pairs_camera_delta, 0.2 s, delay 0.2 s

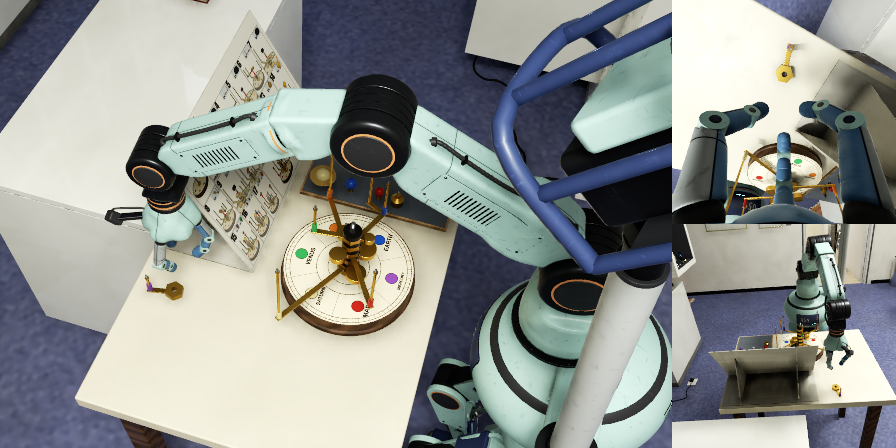R -272 49 1333, -3 58 81, 39 -74 55, 41, tips 0 -28 147, 25 14 147, -25 14 147. Base. Camera 1265, 4 -57 -82

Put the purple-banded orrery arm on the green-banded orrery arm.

position x=-30 y=+47 z=+61 rotation rx=-0.5 ry=+6.4 rz=+10.3 grip=-1 thumb thumb_x=+0 thumb_y=+1 thumb_z=+0 index index_x=+0 index_y=+0 index_z=+0 middle middle_x=+0 middle_y=+0 middle_z=+0
